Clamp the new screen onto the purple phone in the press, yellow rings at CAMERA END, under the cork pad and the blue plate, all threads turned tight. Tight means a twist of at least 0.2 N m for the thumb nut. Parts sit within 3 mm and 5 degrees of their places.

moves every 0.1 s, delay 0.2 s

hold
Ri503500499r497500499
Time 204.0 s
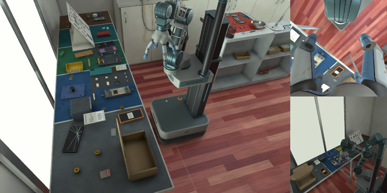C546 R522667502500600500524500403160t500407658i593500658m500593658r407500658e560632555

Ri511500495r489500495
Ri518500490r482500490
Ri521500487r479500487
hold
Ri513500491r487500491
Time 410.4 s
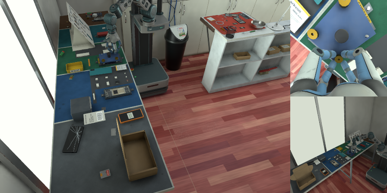C546 R437721598500600500458500591027t500477656i523500657m500523657r477500657e479630650

R500500500500437500500t500497501m500503501r497500500
R501500500500438499500r497500500
R500500500500438499500t500498501i502500501
R499500501500438500500
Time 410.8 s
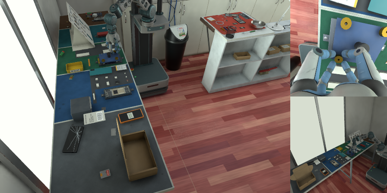C546 R437721597500600500403500523033t500474657i526500657m500526657r474500657e478629651

R500500500500437500500m500501500
R501500500500437500500
R500500500500438500500
R500500500500438500500
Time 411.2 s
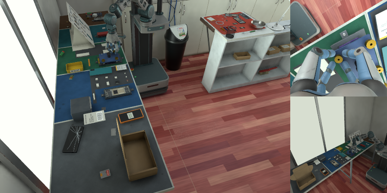C546 R437721598500600500421500438035t500473657i528500658m500527657r473500657e476628651

R500499500500438500500
R500500500500438500500
R500500500500438500500
R500500500500437500500
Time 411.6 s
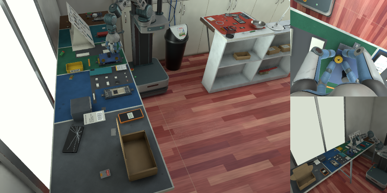C546 R437721598500600500499500400035t500473657i528500658m500527657r472500657e474627652

R500500500500437500500
R500500500500438500500
R500500500500438500500
R500499500500438500500
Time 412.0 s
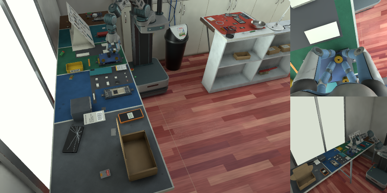C546 R437721598500600500578500437035t500473657i528500658m500527657r472500657e471626653

R500499500500438500500
R500500500500438500500
R500500500500437500500
R500500500499441500500
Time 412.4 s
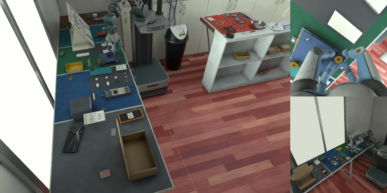C546 R437721598500600500598500521035t500473657i528500658m500527657r472500657e469626655

R500500500499463500500
R500500500500486500500
hold
R500500500500500500500
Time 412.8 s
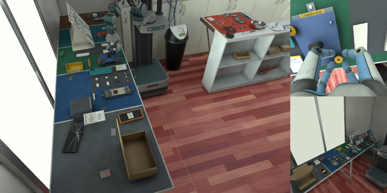C546 R437721598500600500564500577035t500473657i528500658m500527657r472500657e467626656

hold
R500499500500501500500t500504500i494500499m500496500r504500500
R500500500500502500500
R500500500500503500500t500504500i495500500m500496500r504500500
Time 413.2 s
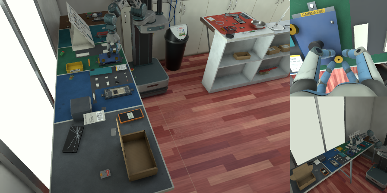C546 R437721598500600500563500577035t500473657i528500658m500527657r473500657e467626656

R500500500500504500500t500504500i496500500m500496500r504500500
R500500500500508500500t500504500i496500500m500496500r504500500
R500500500500514500500t500504500i495500500m500496500r504500500
R501500500500527500500t500499500i501500500m500501500r504500500
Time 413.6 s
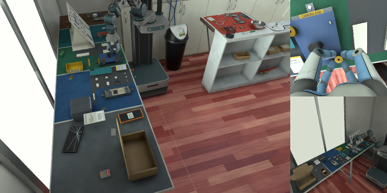C546 R437721598500600500567500574025t500478657i522500657m500522657r477500657e467626656

R501500500500544500500t500504498i493500497m500493497r507500497
R501500500500555500500t500514493i479500488m500479489r519500489
R500500500500559500500t500522488i467500479m500468481r530500481
R500499501500560500500t500523487i465500477m500468479r531500479
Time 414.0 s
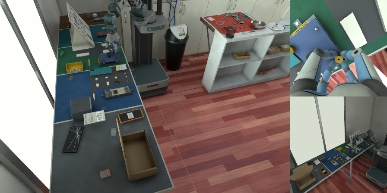C546 R437721597500600500594500535022t500479657i521500658m500521657r480500657e468626655

R500499501500560500500t500522487
R500499500501560500500
R501499500501560500500i467500478
R501499500500560500500
